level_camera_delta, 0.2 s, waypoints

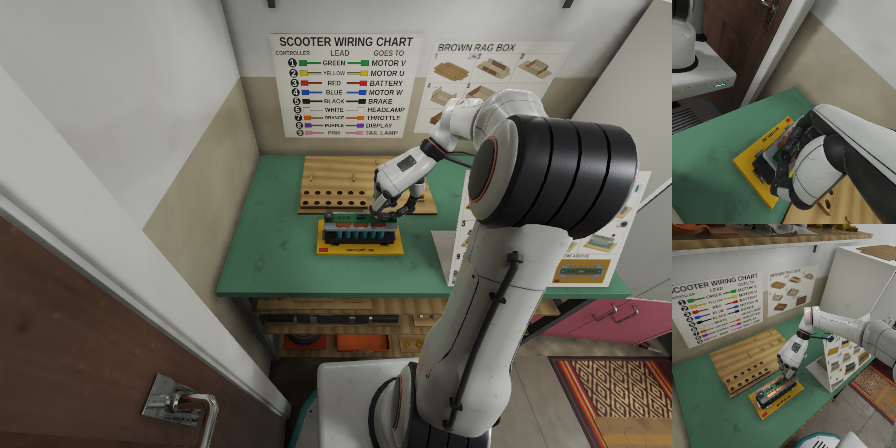R 156 543 504, -3 100 -1, -95 -3 -32, 6, tips 25 47 153, 25 88 155, 9 61 99, -14 57 89, -30 56 80. Base. Camera 635, 0 75 66, 100 0 0

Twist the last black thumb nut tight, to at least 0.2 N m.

R501498498500531499494t502516493i503484492m500500496r500501496l501501498 B500500500
